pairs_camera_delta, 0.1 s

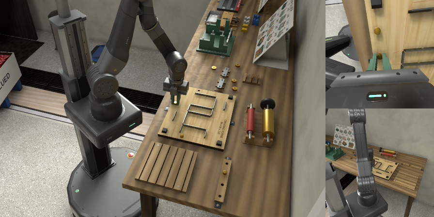R 61 -32 1542, 0 73 68, 95 20 -22, 16. Base. Camera 1039, 0 -73 -68

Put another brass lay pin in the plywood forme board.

position x=+0 y=+1 z=+1 rotation rx=+0.1 ry=+0.0 rz=+0.0 grip=+13 | base forward=+0 left=+0 turn_left=+0.0
